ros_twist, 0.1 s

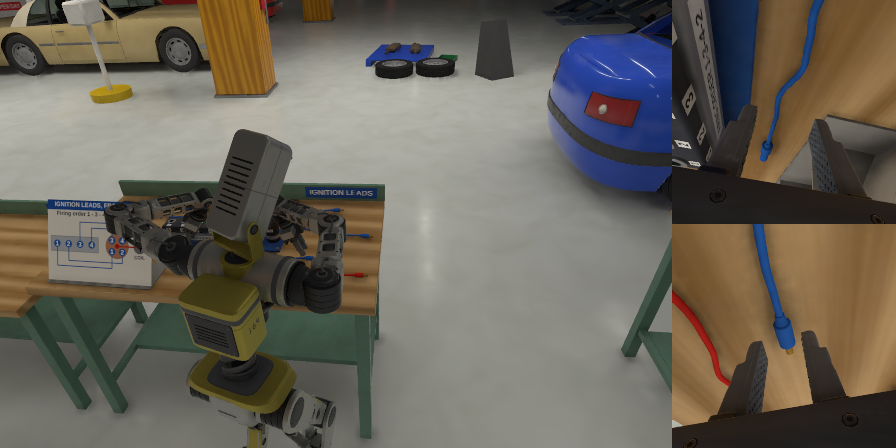R 469 65 50, 11 -35 -93, 96 27 1, 30. L 356 495 80, -13 48 -87, -97 -25 0, 45. Base. Camera -661 -597 1013, 76 35 -55, 38 -92 -6

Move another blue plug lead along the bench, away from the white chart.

right_twist: {linear: {x: 0.002, y: -0.023, z: -0.070}, angular: {x: 0.05, y: -0.06, z: -0.13}}
right_gripper: {position: 0.030}
left_twist: {linear: {x: 0.000, y: 0.000, z: 0.000}, angular: {x: 0.00, y: 0.00, z: 0.00}}
left_gripper: {position: 0.045}
cmd_vel: {linear: {x: 0.000, y: 0.000}, angular: {z: 0.00}}
